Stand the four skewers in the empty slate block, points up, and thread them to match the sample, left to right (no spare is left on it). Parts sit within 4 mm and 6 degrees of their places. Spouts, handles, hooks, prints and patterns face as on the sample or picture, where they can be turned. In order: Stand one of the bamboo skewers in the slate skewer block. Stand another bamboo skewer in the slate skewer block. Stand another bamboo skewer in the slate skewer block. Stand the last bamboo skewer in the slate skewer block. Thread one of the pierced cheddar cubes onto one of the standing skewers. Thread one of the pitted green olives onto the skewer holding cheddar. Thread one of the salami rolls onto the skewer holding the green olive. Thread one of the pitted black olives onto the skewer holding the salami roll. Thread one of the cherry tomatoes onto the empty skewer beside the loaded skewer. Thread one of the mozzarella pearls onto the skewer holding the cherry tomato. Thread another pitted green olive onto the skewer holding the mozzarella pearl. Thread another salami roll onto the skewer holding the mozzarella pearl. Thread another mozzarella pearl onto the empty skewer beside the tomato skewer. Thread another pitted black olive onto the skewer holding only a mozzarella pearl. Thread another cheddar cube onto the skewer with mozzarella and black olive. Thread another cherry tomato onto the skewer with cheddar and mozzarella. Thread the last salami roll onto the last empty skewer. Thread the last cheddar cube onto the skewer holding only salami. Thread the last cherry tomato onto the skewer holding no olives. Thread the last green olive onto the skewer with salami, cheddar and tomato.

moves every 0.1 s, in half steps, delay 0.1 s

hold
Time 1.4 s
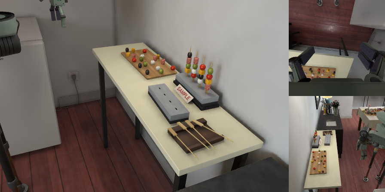C531 R397598572500600500448500585120e310562571

Re504510508
Re508526518
hold
hold
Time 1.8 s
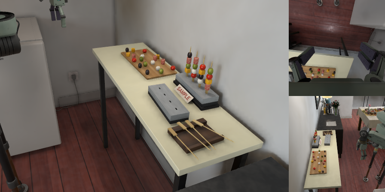C531 R397598572500600500448500585120e311566574

hold
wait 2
B500499500
B500497500
B500494500
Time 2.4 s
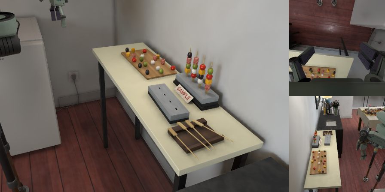C531 R397598572500600500448500585120e311566573

B501492499
B501489499
B501486499
B501483500
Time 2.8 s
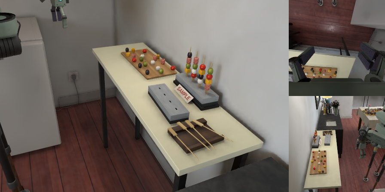C531 R400598568500600500448500585120e314566569

B501481499
B502479499
B502477499
B502475499
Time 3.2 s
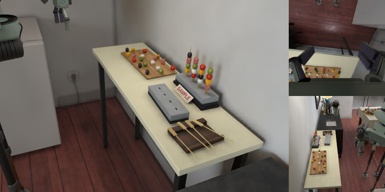C531 R405598560500600500448500586120e320566562

B502472498
B502470498
B502469498
B502467498
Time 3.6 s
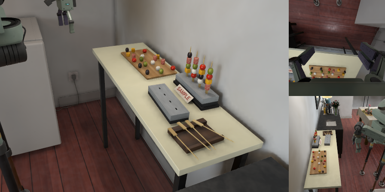C531 R413598550500600500449500586120e328566552

B502465498
B503462498
B503462498
B503460498
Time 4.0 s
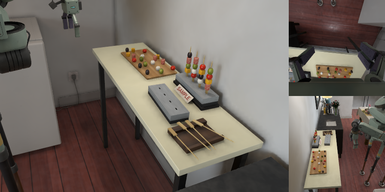C531 R423598536500600500449500586120e337566539

B503459498
B503457498
B503456498
B503456498
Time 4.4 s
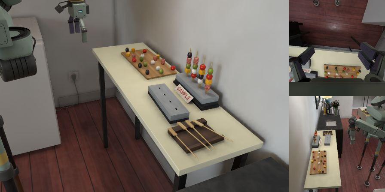C531 R434598520500600500450500586120e348566523

B503455498
B503455497
B503454497
B503453498
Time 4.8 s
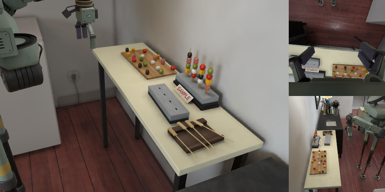C531 R445598503500600500451500587120e360566507

B503453498
B503454498
B503455497
B504454497
